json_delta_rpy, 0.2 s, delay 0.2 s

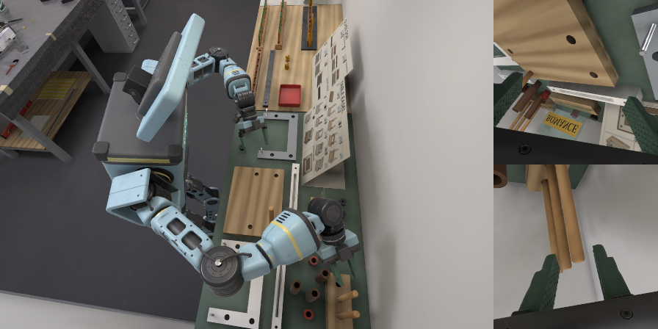R 588 -507 265, 24 -73 -64, 95 31 0, 38. L 378 68 138, 14 -69 -71, 79 51 -34, 110. Base. Camera 372 -605 1084, -4 52 -85, 99 -7 -9

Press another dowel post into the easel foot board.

{"right": {"position": {"x": 4.5, "y": -13.5, "z": -12.1}}}
